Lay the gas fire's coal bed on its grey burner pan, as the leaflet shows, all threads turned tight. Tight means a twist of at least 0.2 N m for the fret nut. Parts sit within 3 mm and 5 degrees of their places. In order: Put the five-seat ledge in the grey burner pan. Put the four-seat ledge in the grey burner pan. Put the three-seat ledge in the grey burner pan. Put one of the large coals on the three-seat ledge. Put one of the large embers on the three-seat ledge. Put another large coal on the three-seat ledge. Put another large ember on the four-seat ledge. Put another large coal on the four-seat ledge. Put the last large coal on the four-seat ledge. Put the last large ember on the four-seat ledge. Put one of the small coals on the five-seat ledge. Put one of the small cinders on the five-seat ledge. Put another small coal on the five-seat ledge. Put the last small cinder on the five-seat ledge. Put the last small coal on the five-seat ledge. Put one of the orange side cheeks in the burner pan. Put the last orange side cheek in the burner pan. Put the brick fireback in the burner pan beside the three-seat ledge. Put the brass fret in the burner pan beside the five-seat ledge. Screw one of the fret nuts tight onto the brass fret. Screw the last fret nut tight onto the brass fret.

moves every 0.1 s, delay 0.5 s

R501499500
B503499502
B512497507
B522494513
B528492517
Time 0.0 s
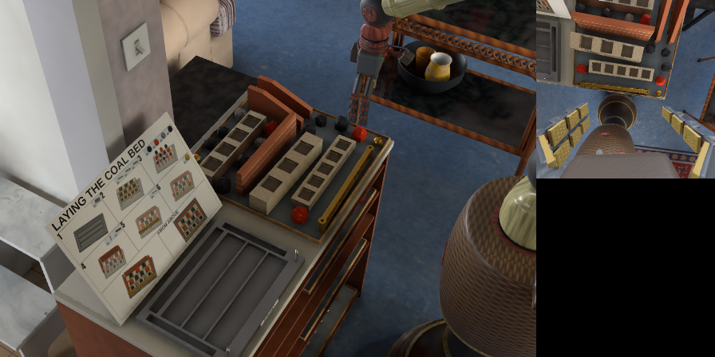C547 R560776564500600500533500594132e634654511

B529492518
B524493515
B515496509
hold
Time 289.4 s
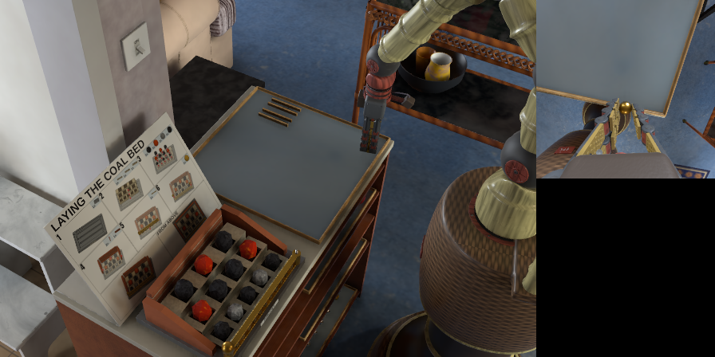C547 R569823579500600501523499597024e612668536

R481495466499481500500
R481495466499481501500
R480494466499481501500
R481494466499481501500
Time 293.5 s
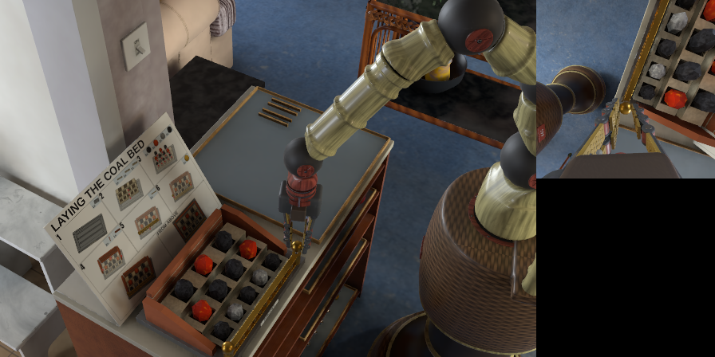C547 R519818491499600500401499513024e590670498

hold
Re491501499
hold
hold
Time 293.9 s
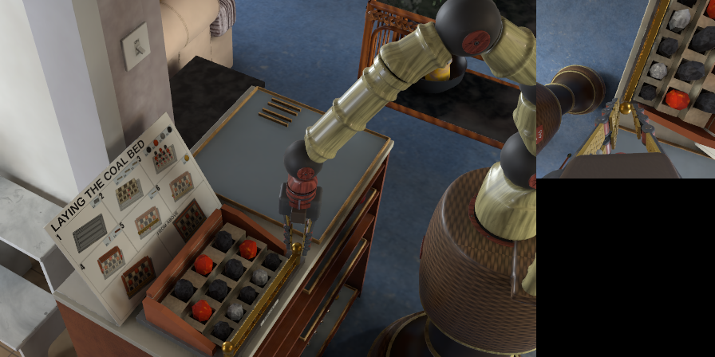C547 R519820491499600500401499513024e589671498

hold
R501500500500521500500
R501500501500543500500
R501500501500554500500
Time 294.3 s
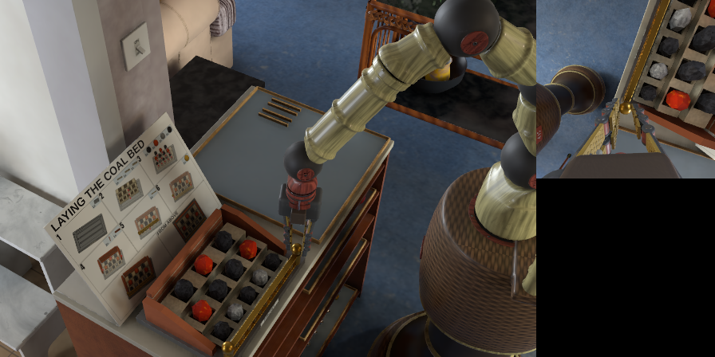C547 R519821491499600500401499513024e588672498

R501500501500555500500
R501500500500555500500
R501500500500556501500
R501500500500556501500
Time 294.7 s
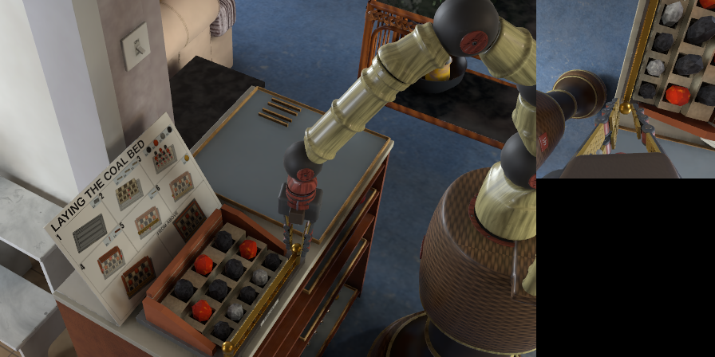C547 R519821491499600500405499531024e588671498

R501500500500555501500
R501500500500555501500
R501500500499555501500
R501500500499556501500
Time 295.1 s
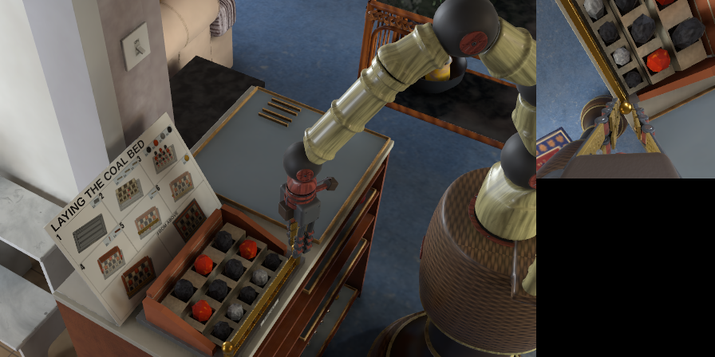C547 R519821491500600500453499588024e588672498

R501500500500556500500
R501500500500555500500
R501500500500555501500
R501500500500555501500
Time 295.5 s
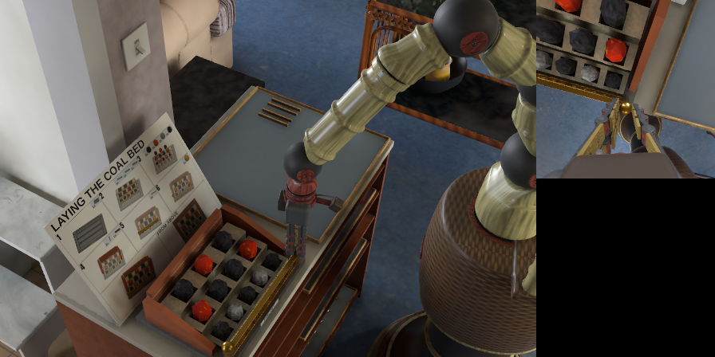C547 R519821491500600501529499596024e588672498

R501500500500555501500
R501500501499556501500
R501500501500556501500
R501500501500556501500
